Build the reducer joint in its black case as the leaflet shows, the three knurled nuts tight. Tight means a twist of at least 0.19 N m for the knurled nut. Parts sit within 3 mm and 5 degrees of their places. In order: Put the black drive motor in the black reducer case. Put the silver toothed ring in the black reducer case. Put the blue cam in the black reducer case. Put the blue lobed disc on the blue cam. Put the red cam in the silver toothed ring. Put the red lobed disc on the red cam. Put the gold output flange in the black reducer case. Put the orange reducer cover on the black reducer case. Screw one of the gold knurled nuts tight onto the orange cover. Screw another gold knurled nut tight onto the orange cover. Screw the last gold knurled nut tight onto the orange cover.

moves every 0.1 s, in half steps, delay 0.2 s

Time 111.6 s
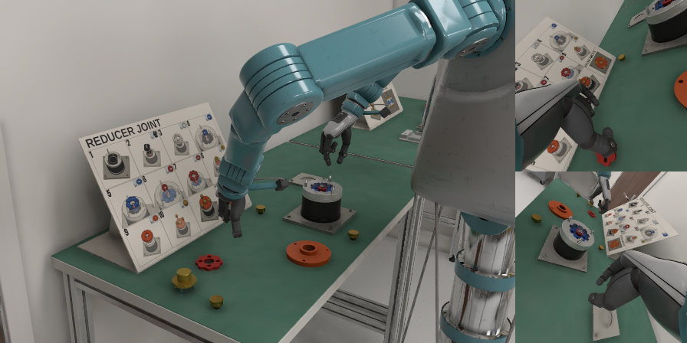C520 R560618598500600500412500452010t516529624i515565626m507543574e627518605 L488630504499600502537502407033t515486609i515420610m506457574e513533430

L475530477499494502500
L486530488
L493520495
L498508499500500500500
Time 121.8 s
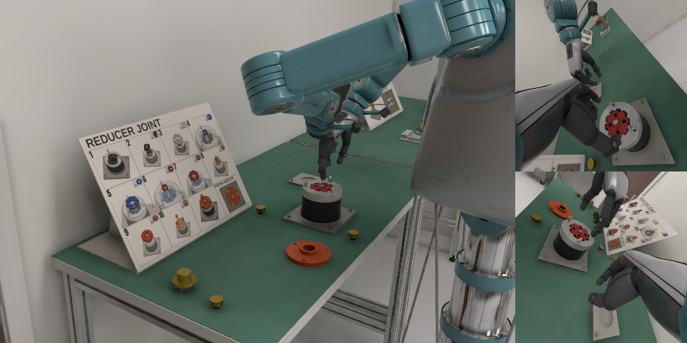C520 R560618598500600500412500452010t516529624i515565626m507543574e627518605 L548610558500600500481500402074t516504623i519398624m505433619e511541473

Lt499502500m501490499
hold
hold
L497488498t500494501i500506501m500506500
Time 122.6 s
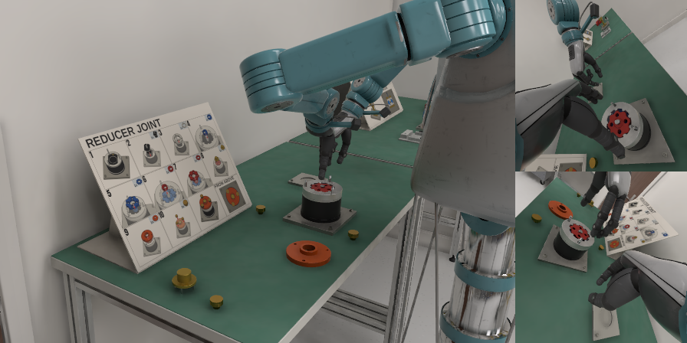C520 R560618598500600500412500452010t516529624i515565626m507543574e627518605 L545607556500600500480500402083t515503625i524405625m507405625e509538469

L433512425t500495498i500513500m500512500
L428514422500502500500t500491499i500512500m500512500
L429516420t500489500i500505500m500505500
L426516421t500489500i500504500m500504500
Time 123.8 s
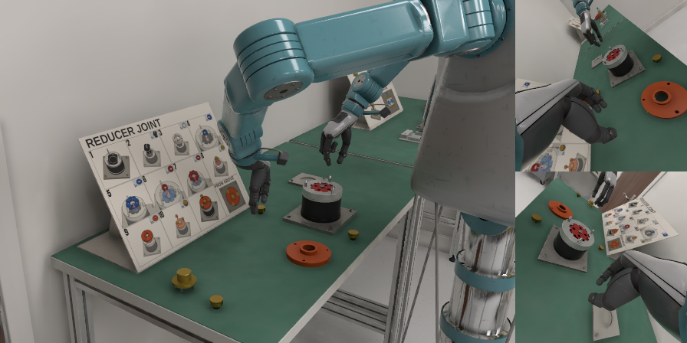C520 R560618598500600500412500452010t516529624i515565626m507543574e627518605 L500615507500600500478500402043t515483624i524425626m506425625e511526430

L428514422500502500500
L428514422
L429516423500502500500e499508504
L430516426
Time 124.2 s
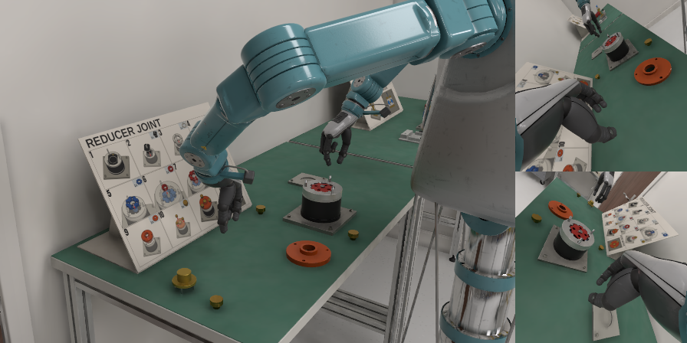C520 R560618598500600500412500452010t516529624i515565626m507543574e627518605 L487618493500600500477500403043t515482624i524425626m506424625e513527425

L434514431499502502500
L447518443499502502500
L463522459
L479526478
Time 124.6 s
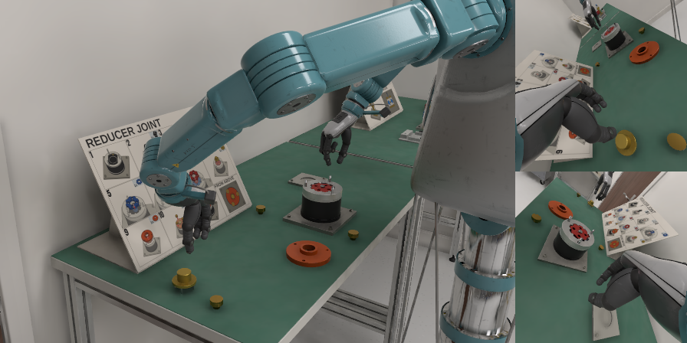C520 R560618598500600500412500452010t516529624i515565626m507543574e627518605 L473621477500600500476500403043t515482624i524425626m506424625e513531429

L490528490e504532515
L496520495e504526508
Le503512502
hold
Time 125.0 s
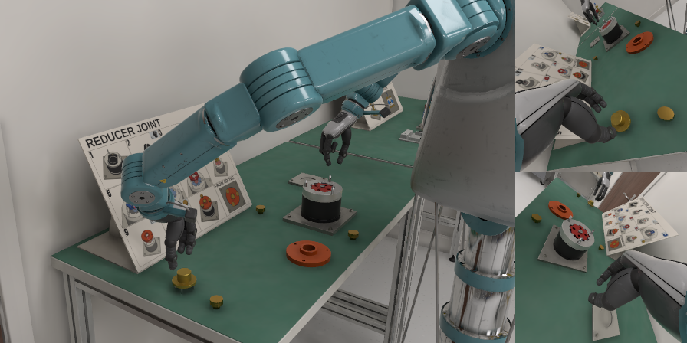C520 R560618598500600500412500452010t516529624i515565626m507543574e627518605 L469626473500600501476501403043t515482624i524425626m506424625e513537432

hold
hold
hold
hold
hold
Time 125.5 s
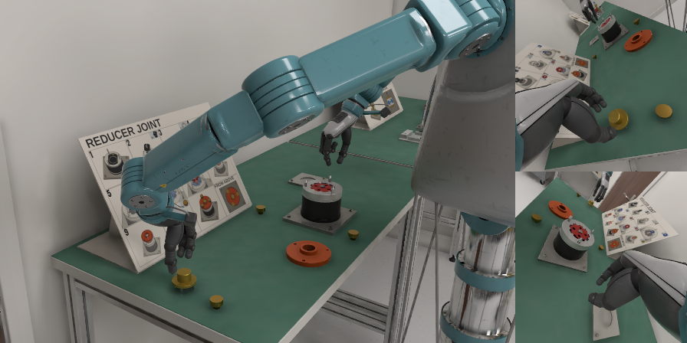C520 R560618598500600500412500452010t516529624i515565626m507543574e627518605 L469627473500600500476500403043t515482624i524425626m506424625e513537432

L502502501
L508510503
L514520505
L511528505e507524505
L505532503e509532511
L503528500e507528515
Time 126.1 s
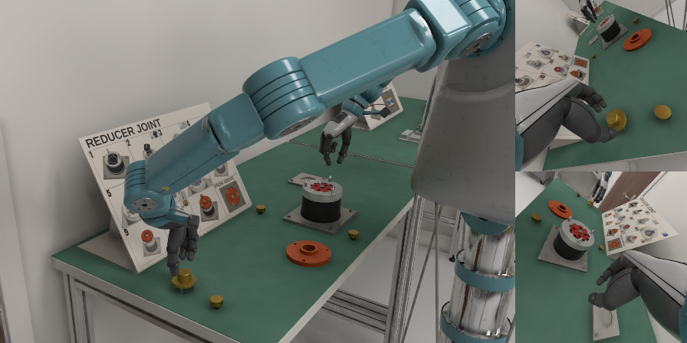C520 R560618598500600500412500452010t516529624i515565626m507543574e627518605 L471630474500600500476500403043t515482624i524425626m506424625e514540433

L502518501e504520512
L500510500
hold
hold
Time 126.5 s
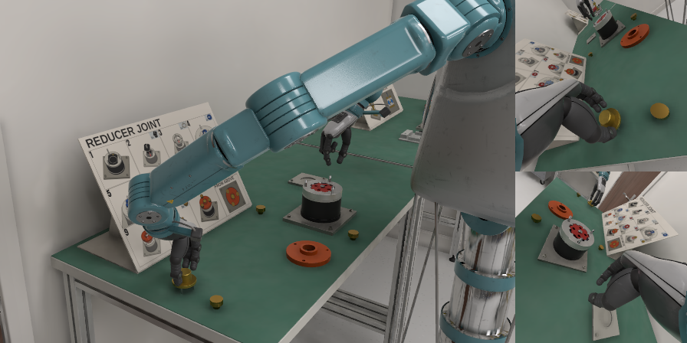C520 R560618598500600500412500452010t516529624i515565626m507543574e627518605 L471635474500600500476500403043t515482624i524425626m506424625e515544435

Lt500497500i500503500m500503500
L500500500t500495500i500505500m500505500
Li500506500
Lt500496500i500506500m500505500
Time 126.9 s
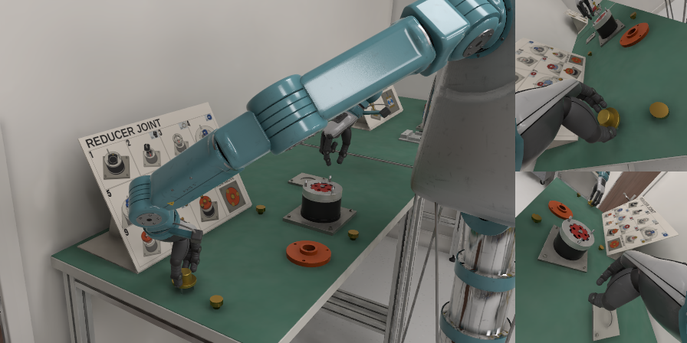C520 R560618598500600500412500452010t516529624i515565626m507543574e627518605 L471635474500600500476500403038t515480624i524427626m506427625e515544435

Lt500496500i500506500m500505500
Lt500496500i500506500m500505500
Lt500496500i500506500m500505500
Lt500496500i500501500m500505500
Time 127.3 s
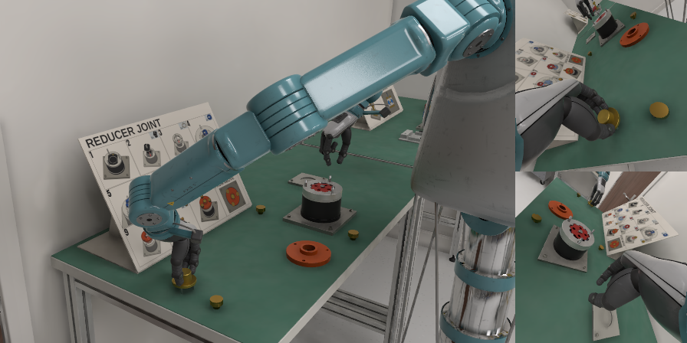C520 R560618598500600500412500452010t516529624i515565626m507543574e627518605 L471635474500600500476500403026t515475624i524435626m506433625e515544435

Lt499500500m500505500
Lt500495499i499505499m500502499
Lt501489497i499508498m500504498
Lt501490498i499506499m500503498
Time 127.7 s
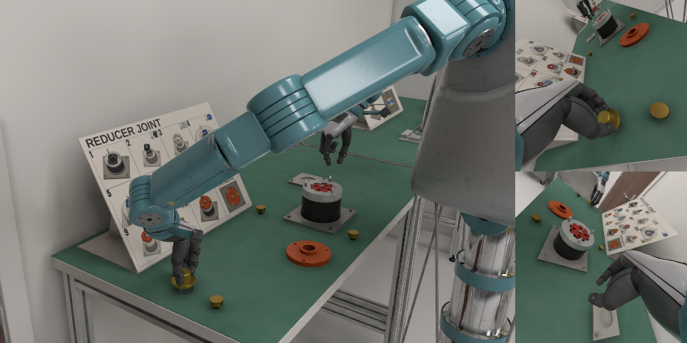C520 R560618598500600500412500452010t516529624i515565626m507543574e627518605 L471635474500600500476500403023t515474625i524437626m507436626e515544435

Lt501489497m500504498
Li499506498
Lt501489497
L500492500m499505498
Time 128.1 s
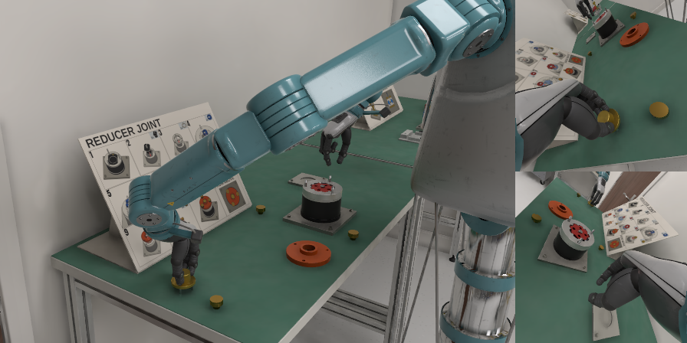C520 R560618598500600500412500452010t516529624i515565626m507543574e627518605 L471635474500600500476500403021t516473624i524438626m507436625e515544435

L500482500
L500472500t501488497
L500468500
L500468500i499507498
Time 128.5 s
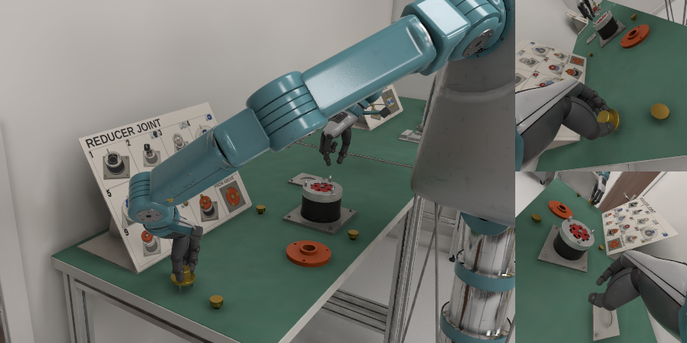C520 R560618598500600500412500452010t516529624i515565626m507543574e627518605 L471631474499600500476500403021t516473624i524438626m506436625e515542433

L500474500t501487497m500506498
L500486500t501485496i499508497
Lm500507497
hold
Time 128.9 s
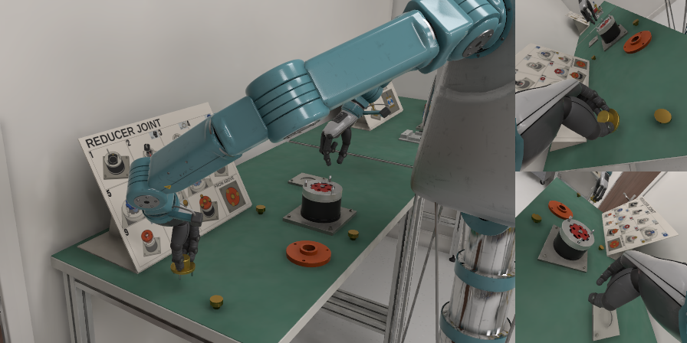C520 R560618598500600500412500452010t516529624i515565626m507543574e627518605 L471627474499600500476500403021t515472624i524438625m506436625e515538429

hold
hold
L512494514
L528490530
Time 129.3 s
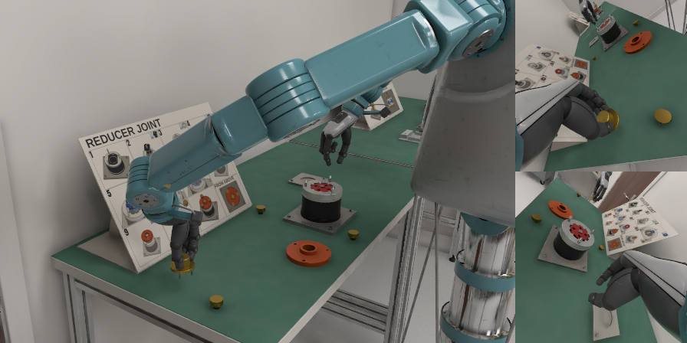C520 R560618598500600500412500452010t516529624i515565626m507543574e627518605 L471627474500600500476500403020t515473624i524438625m506436625e515538429

L547484551
R500500500 L562478568
L569474578
L573474581
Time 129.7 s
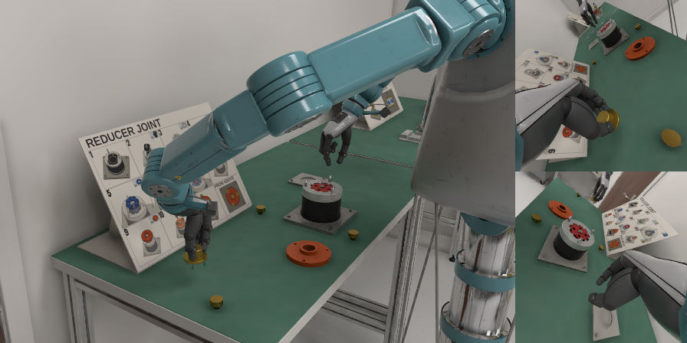C520 R560618598500600500412500452010t516529624i515565626m507543574e627518605 L482623486499600500476500403020t515473624i524438625m506436625e515534425

L573474584e491482506
L574474582
L574472582
L574474582
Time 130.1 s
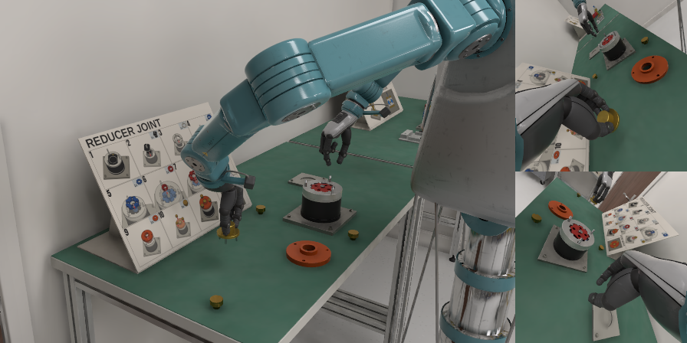C520 R560618598500600500412500452010t516529624i515565626m507543574e627518605 L496618501499600500476500403020t515473624i524438625m506436625e514530426

L574474582
L573474581
L573474581
L574476582
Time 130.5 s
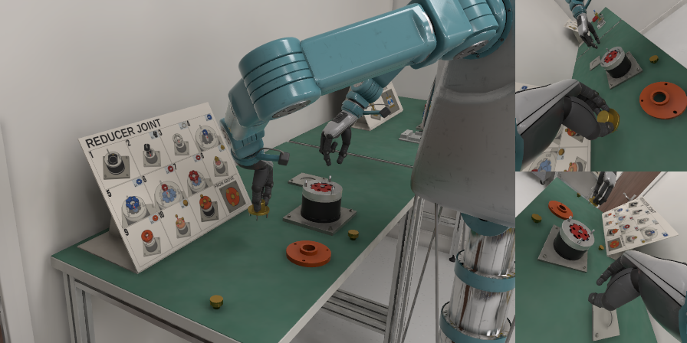C520 R560618598500600500412500452010t516529624i515565626m507543574e627518605 L511613518499600500476500403020t515473624i524438625m506436625e511532432

L574476582
L573474584503500500500
L572472582
L573474581e500524580
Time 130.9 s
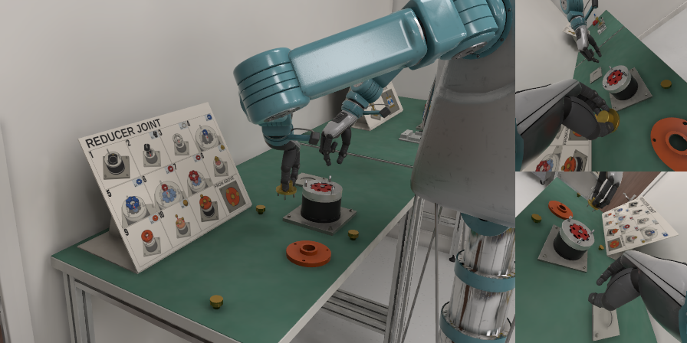C520 R560618598500600500412500452010t516529624i515565626m507543574e627518605 L529607538500600501475501403020t515473624i524439625m506436625e509537445

L571478577
L566484573
L550496557
L536510540
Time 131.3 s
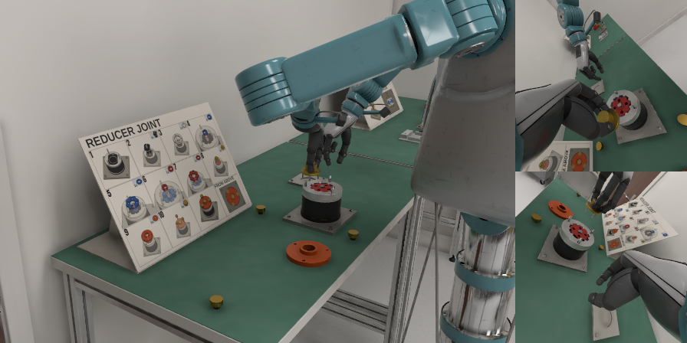C520 R560618598500600500412500452010t516529624i515565626m507543574e627518605 L542603552500600501476501403020t515473624i524439625m506436625e510543462

L523524523
L515530513
L507534505
L502530501
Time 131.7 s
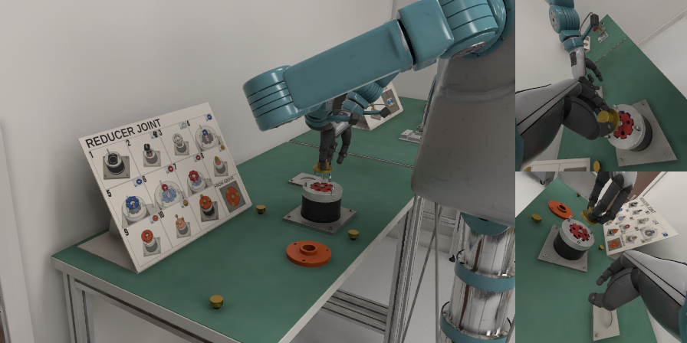C520 R560618598500600500412500452010t516529624i515565626m507543574e627518605 L548607558500600501476501403020t515473624i524439625m506436625e513547469

L500520500
L500508500
hold
hold
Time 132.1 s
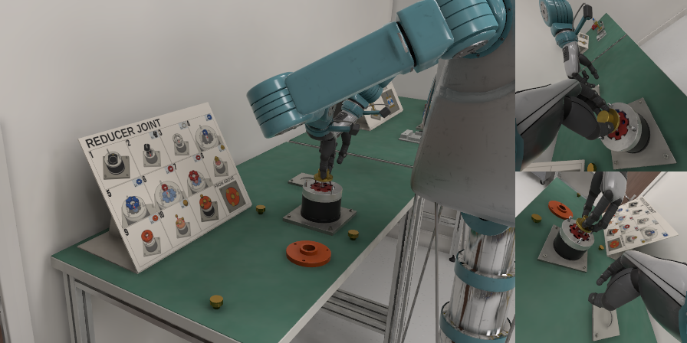C520 R560618598500600500412500452010t516529624i515565626m507543574e627518605 L548612558500600501476501403020t515473624i524439625m506436625e514549469

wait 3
L500500500499506502500
L500500500499516502500
L502500501499526502500
L501502498499534502500
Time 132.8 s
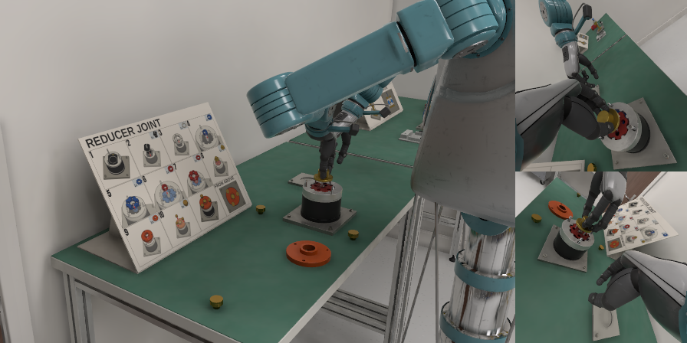C520 R560618598500600500412500452010t516529624i515565626m507543574e627518605 L548611558499600501472500404020t515473624i524439625m506436625e514548470

L501500498499538502500
L500500500498536499500
L500500500498530499500e496482519
L500500500500522500500
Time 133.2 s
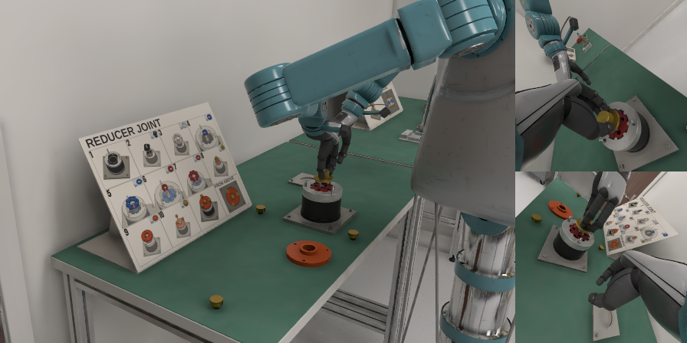C520 R560618598500600500412500452010t516529624i515565626m507543574e627518605 L548612558498600500450499414020t515473624i524439625m506436625e513544473

Lt503485496i498507498
L500500500500504500500
hold
hold
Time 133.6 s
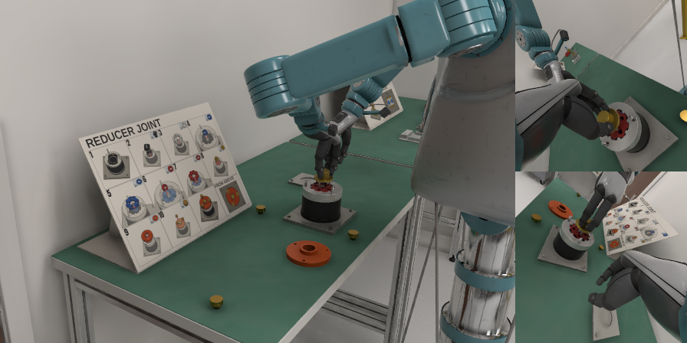C520 R560618598500600500412500452010t516529624i515565626m507543574e627518605 L548612558499600500439499421020t516473624i524438625m506436625e512543475

hold
L500504500
L500508500
L500510500
L500510500t500485496m500506498
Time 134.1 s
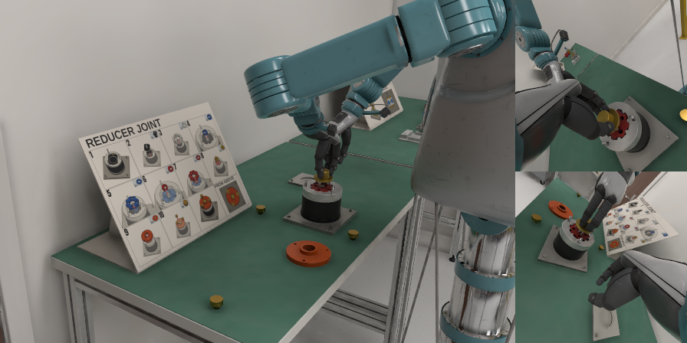C520 R560618598500600500412500452010t516529624i515565626m507543574e627518605 L548612558498600500439499421020t516472624i523438625m506436625e513543475

L500510500
L500508500
L500506500
hold
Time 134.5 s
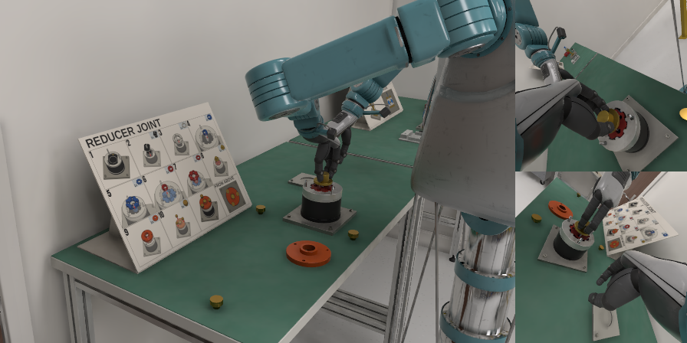C520 R560618598500600500412500452010t516529624i515565626m507543574e627518605 L548614558499600500439499421020t516472624i523438625m506436625e513544476

hold
hold
L500504500
L500508500
L500512500
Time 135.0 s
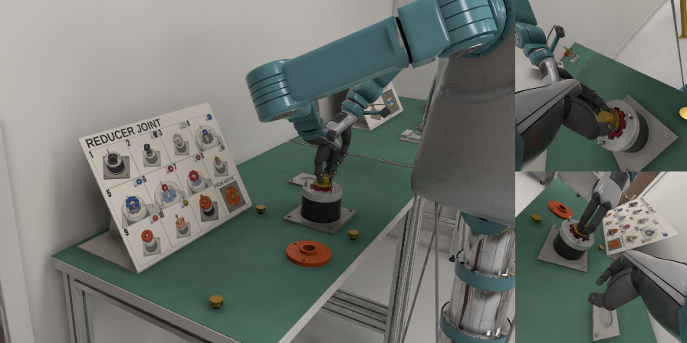C520 R560618598500600500412500452010t516529624i515565626m507543574e627518605 L548615558498600500439499421020t515472624i523438625m506436625e513545476

L500512500
L500510500
hold
hold
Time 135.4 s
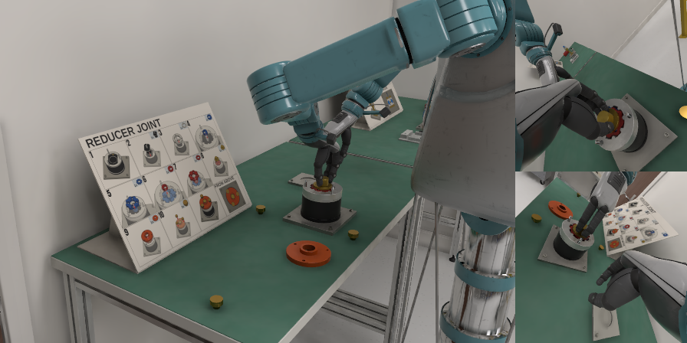C520 R560618598500600500412500452010t516529624i515565626m507543574e627518605 L548617558499600500439499421020t515472624i523438625m506436625e514546476

Lt500493498i500504499m500503499
Lt500501500i500501500m500501500
Li500499500m500499500
Lt500501500i500498500m500498500
Lt500501500i500497500m500497500
Lt500502500i500496500m500497500
Lt500507500i500489500m500493500
Lt500506500i500487500
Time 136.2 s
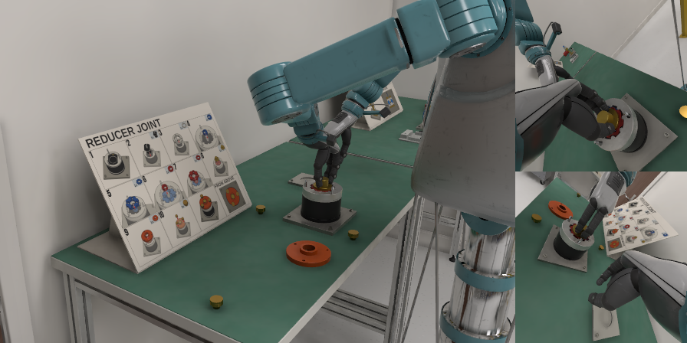C520 R560618598500600500412500452010t516529624i515565626m507543574e627518605 L548618558499600500439499421026t515475624i524436625m506433625e514546476

Lt500503500i500489500m500493500
Li500498500m500493501
L503498500i500502500
L503490500i500503500m501495501
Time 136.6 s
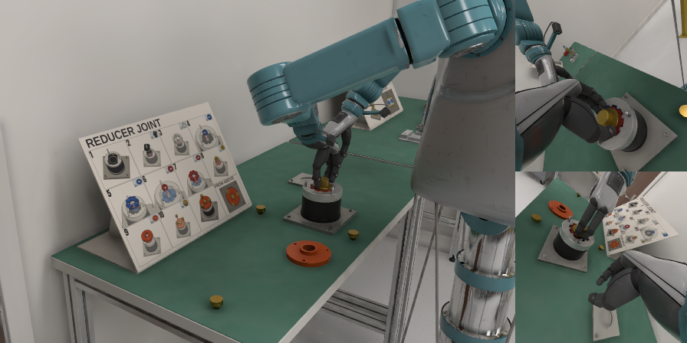C520 R560618598500600500412500452010t516529624i515565626m507543574e627518605 L548618558499600501439500421040t515480624i524423625m506429624e514546476

L502478501m501496501
L499466502m501499500
L498464499m500502500
L498466499500500497500
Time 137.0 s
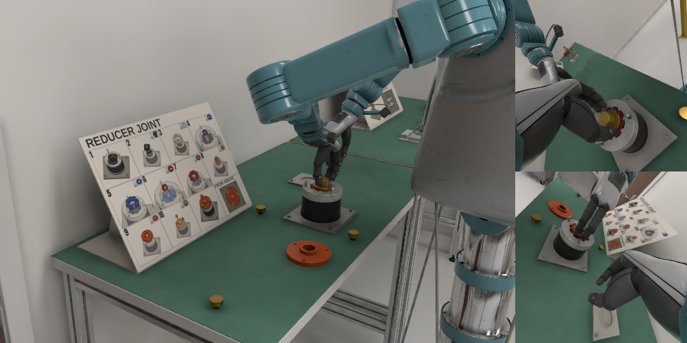C520 R560618598500600500412500452010t516529624i515565626m507543574e627518605 L548614558499600501439500421041t515480624i524426625m507423626e513544475

L500474500m500502500
hold
L499496502m500501500
hold
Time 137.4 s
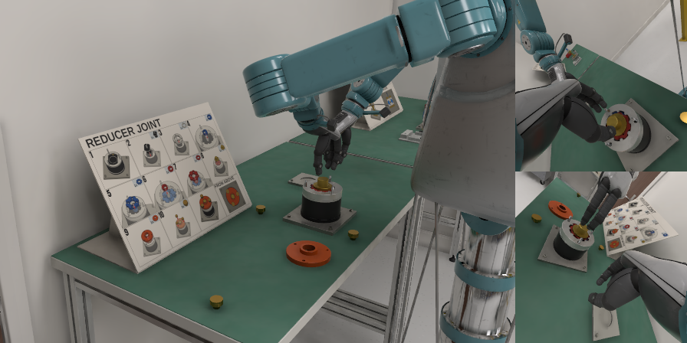C520 R560618598500600500412500452010t516529624i515565626m507543574e627518605 L548608558500600500439500421040t515480624i524426625m507425625e512542474

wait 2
Lt500501501i500499501
Lt500508501i499491502m499510495
Lt500519501i496480501m498522479
Lt500526499i494475498m499528461
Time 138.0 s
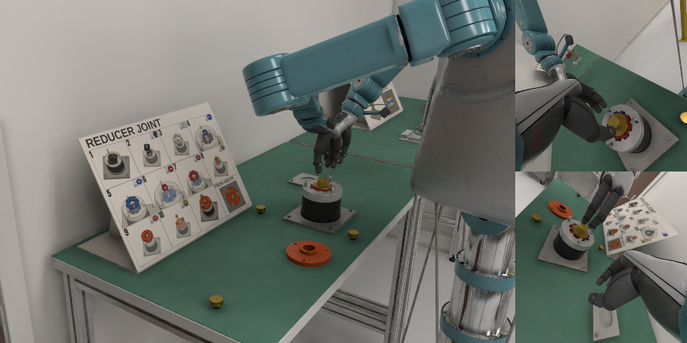C520 R560618598500600500412500452010t516529624i515565626m507543574e627518605 L548608558500600500439500421041t515481625i524425626m507427625e512542475

Lt500523498i494479497m501518458
Li495488497m501506474
hold
Lm500500496
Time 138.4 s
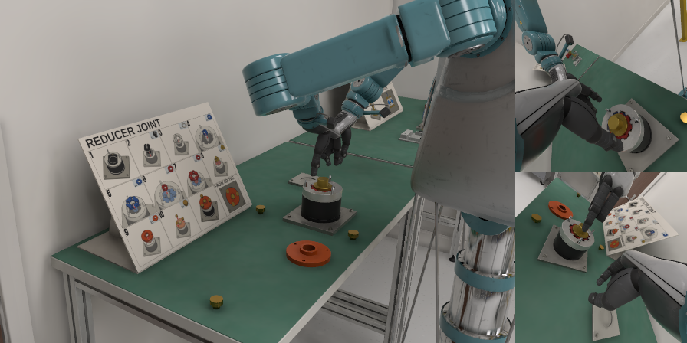C520 R560618598500600500412500452010t516529624i515565626m507543574e627518605 L548608558500600500439500421068t515509624i517396624m506456581e512542475

Lt500501500
hold
hold
hold
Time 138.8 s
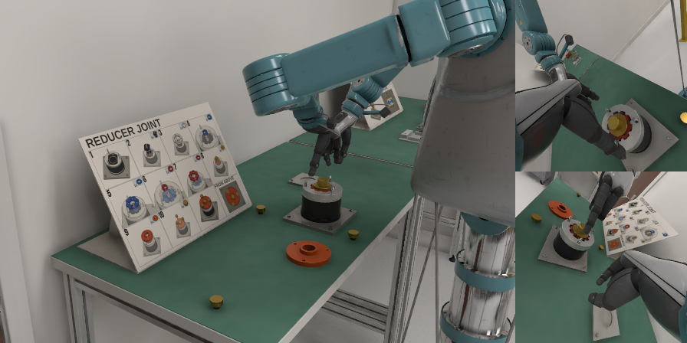C520 R560618598500600500412500452010t516529624i515565626m507543574e627518605 L548608558500600500439500421072t515512623i515394624m506456574e512542475

L498504486t500494502i500511502
L491508467500502500500t500489501i500516501
L483516441500506500500t500488501i500515496
L477524422501510498500t500489500i500512489e488492433
L474528408501512498500t500493500i501512483
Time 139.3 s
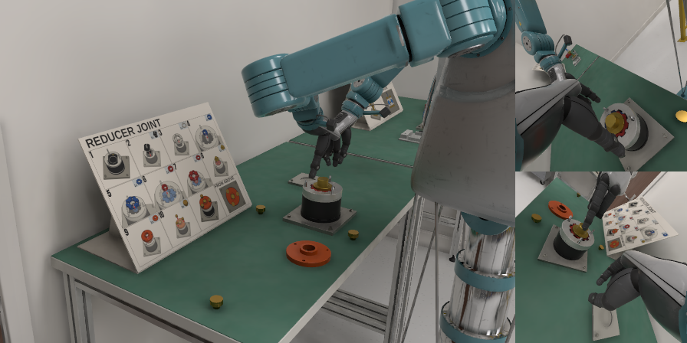C520 R560618598500600500412500452010t516529624i515565626m507543574e627518605 L546610552500600501437500422055t515504624i515411624m506456574e511542468

L472528404501512498500i500504492
L472528404501512498500t500500497i500503494
L472530404501512498500t500495493
L474532408498510499500t501489485
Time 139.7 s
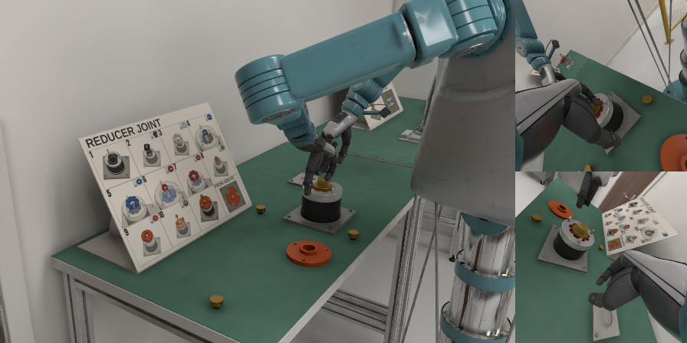C520 R560618598500600500412500452010t516529624i515565626m507543574e627518605 L541615535501600502432502427043t515496625i516420611m506456574e510540451

L475534414498510499500t501489488
L481536433498508499500t500496501i501504499m500500499
L486540454500506500500t499503501i500500499m500500501
L491544471t499501497i500500499m500500501
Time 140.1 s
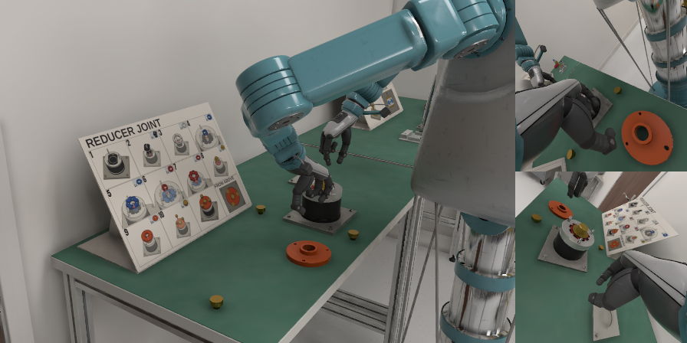C520 R560618598500600500412500452010t516529624i515565626m507543574e627518605 L536622516502600502426502432030t516484612i516423608m506456574e512539439

L493546483500502500500t499497496i500502500m500500499
L496542492t500501497i500499501m501500500
L500534497t500501499i500500501m501500500
L500520500t500497498i500502499m500500499
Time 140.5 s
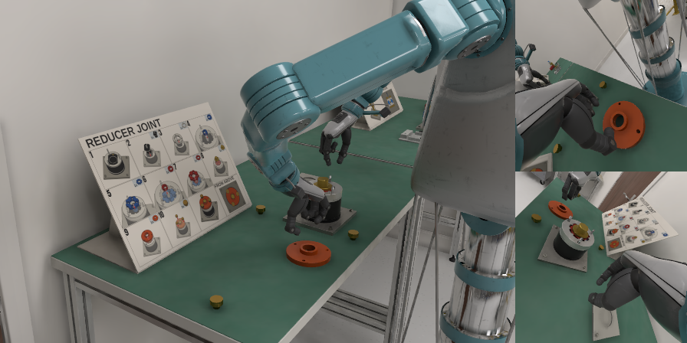C520 R560618598500600500412500452010t516529624i515565626m507543574e627518605 L534631510502600502425503434029t515484611i516425607m506456574e513543438

L500508500t500499497i500499500m499500500
Lt500500499i500500499
Lt501500498i500498501m500500501
hold
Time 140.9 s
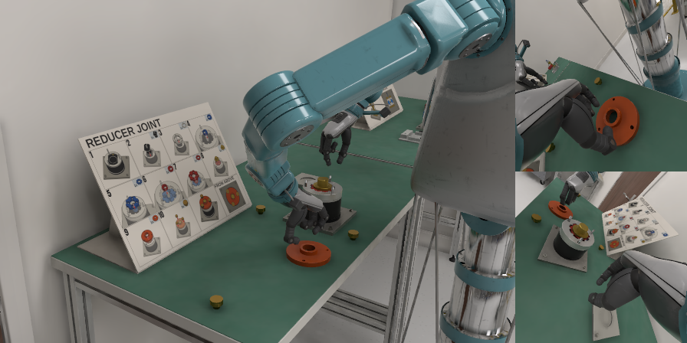C520 R560618598500600500412500452010t516529624i515565626m507543574e627518605 L534635510502600502425503434029t516484608i516424607m506456574e514544439

Lt500499498
Li500499500
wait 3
L501502498
L507510497e498500506
L510520497
L506528499
